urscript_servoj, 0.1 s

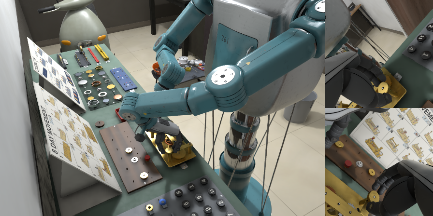R joints 37 24 -69 109 5 -86 71, 416 -69 82, 0 -1 -100, 100 -2 0, 25, tips 15 26 124, 24 66 125, 7 66 125. L joints 69 0 -91 44 95 -102 -144, 414 75 82, 0 0 -100, 99 -16 0, 25, tips 15 -26 125, 25 -66 125, 7 -66 124. Torso joints 433. Base. Camera 692 640 717, -34 -73 -59, -89 45 -4
servoj([0.6406, 0.4219, -1.2104, 1.9058, 0.0873, -1.5041, 1.2436]) # right
rq_move(189) # right
set_thumb([0.015, 0.026, 0.124]) # right
set_index([0.024, 0.066, 0.125]) # right
set_middle([0.007, 0.066, 0.125]) # right
servoj([1.2019, 0.0078, -1.5896, 0.7702, 1.6633, -1.7846, -2.5114]) # left
rq_move(190) # left
set_thumb([0.015, -0.026, 0.125]) # left
set_index([0.025, -0.066, 0.125]) # left
set_middle([0.007, -0.066, 0.124]) # left
set_torso([0.433])
set_base([0.000, 0.000, 0.0000])

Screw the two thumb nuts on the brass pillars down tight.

servoj([0.7388, 0.5789, -1.2752, 1.9231, 0.3487, -1.1426, 0.8588]) # right
rq_move(180) # right
set_thumb([0.014, 0.025, 0.124]) # right
set_index([0.024, 0.068, 0.125]) # right
set_middle([0.007, 0.068, 0.125]) # right
servoj([1.1643, 0.1547, -1.4954, 0.9009, 1.7686, -1.6257, -2.1164]) # left
rq_move(178) # left
set_thumb([0.015, -0.024, 0.125]) # left
set_index([0.025, -0.068, 0.125]) # left
set_middle([0.006, -0.067, 0.125]) # left
